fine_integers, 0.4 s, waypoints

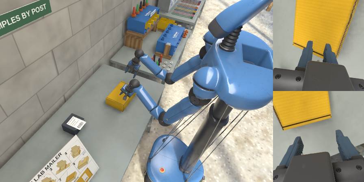R 616 -219 178, 24 8 -97, 97 -13 23, 75. L 583 5 139, 44 -20 -87, -88 7 -46, 27. Base. Camera 204 962 1207, 20 -69 -70, -93 -36 9
61611,-21886,17835,22617,20063,3590,7549,58316,518,13924,-18989,21339,-6742,2700,0,0,0

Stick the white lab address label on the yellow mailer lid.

61611,-21886,18435,22422,19862,3982,7549,61596,11438,13924,-18009,19629,-7634,2700,-20,5,5
